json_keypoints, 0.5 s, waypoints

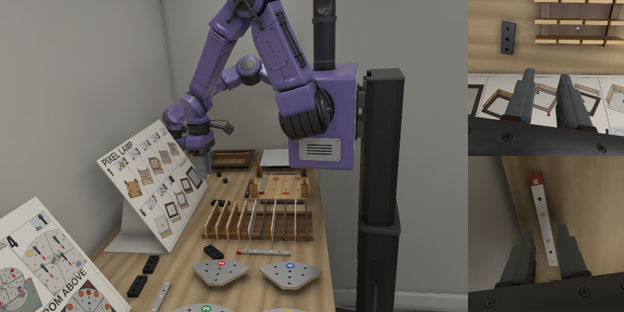R 659 -101 46, 17 4 -99, -97 -20 -17, 28. L 380 180 147, 0 0 -100, 0 100 0, 28. Base. Camera -62 1061 531, 34 -88 -33, -94 -33 -8
{"right": {"points": [639.2, -105.5, 164.3, 682.3, -96.5, 50.1, 636.1, -106.0, 41.9]}, "left": {"points": [380.3, 180.1, 266.7, 380.2, 204.1, 146.7, 380.2, 156.1, 146.7]}, "base": [0.0, 0.0, 0.000]}

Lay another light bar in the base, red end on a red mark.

{"right": {"points": [643.8, -102.3, 134.7, 687.3, -93.2, 20.7, 641.1, -102.7, 12.4]}, "left": {"points": [380.0, 180.2, 266.7, 380.0, 204.2, 146.7, 380.0, 156.2, 146.6]}}
